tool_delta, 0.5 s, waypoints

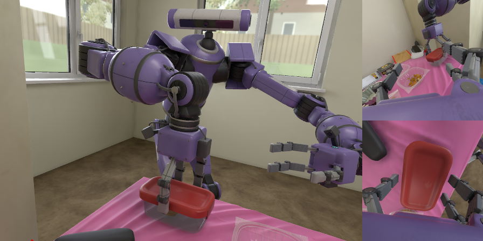R 14 293 477, -2 100 3, 42 -2 91, 118. L 274 207 491, -94 0 -35, -34 8 94, 112. Camera 356, 2 23 97, 100 -8 0

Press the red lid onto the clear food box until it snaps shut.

R501501449500500500500
